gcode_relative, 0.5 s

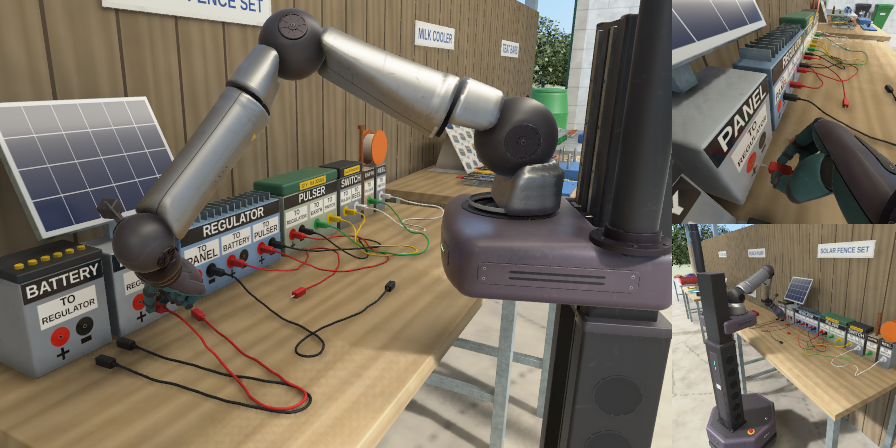R 620 62 57, 54 -20 -82, -36 -93 0, 2, tips 16 35 124, 16 59 125, 7 45 63, -10 43 56, -22 42 51. Base. Camera 174 799 425, 18 -94 -27, -98 -19 0

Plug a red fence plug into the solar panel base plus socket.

G91 G1 X14.4 Y-4.0 Z0.1 A0.7 B1.7 C-1.6 S0.5
